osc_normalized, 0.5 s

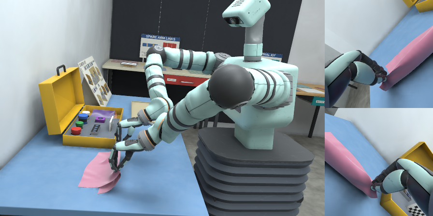R 514 22 68, 26 -1 -97, 96 -4 26, 0, tips 12 32 105, 16 42 105, 3 38 105. L 520 213 68, 26 -1 -97, -97 4 -26, 0, tips 13 -34 105, 19 -43 106, 3 -40 105. Base. Camera 521 972 488, -15 -95 -28, -99 13 11

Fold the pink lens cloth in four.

[-0.214, 0.010, -0.085, -0.010, -0.094, 0.003, 1.00, 0.000, 0.000, 0.000, 0.000, 0.000, 0.000, 0.000, 0.000, 0.000, -0.216, 0.010, -0.085, -0.005, -0.097, 0.001, 1.00, 0.000, 0.000, 0.000, 0.000, 0.000, 0.000, 0.000, 0.000, 0.000, 0.000, 0.000, 0.000]
